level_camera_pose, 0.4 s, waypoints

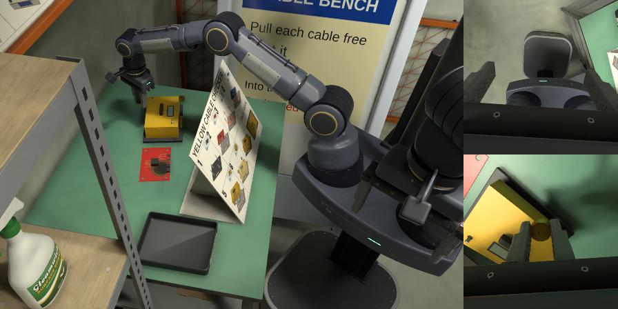R -272 876 1022, 0 100 0, -77 0 63, 23. L 252 477 299, 0 100 0, -75 0 66, 110. Base. Camera 987, 3 74 67, 100 -4 0
R432719506500600500423500563023 L563619325500600500425500566110 B500500500

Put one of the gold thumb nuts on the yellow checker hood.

R439721521501600500402501522000
